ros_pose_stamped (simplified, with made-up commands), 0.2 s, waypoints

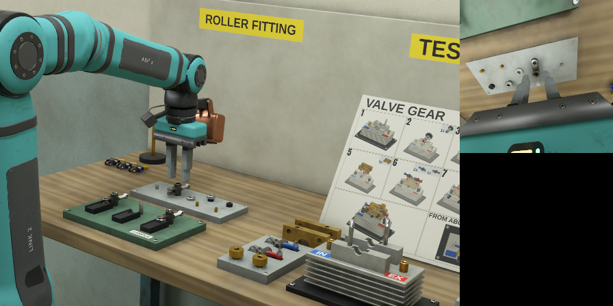R 509 182 61, 0 0 -100, -24 97 0, 28. Camera -470 -1083 551, 64 72 -26, 76 -65 6
pose: {position: {x: 0.5093, y: 0.1816, z: 0.0611}, orientation: {x: -0.119, y: 0.993, z: -0.001, w: 0.002}}
gripper: {position: 0.0282}

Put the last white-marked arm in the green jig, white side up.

pose: {position: {x: 0.5094, y: 0.1818, z: 0.0472}, orientation: {x: -0.113, y: 0.994, z: -0.001, w: 0.002}}
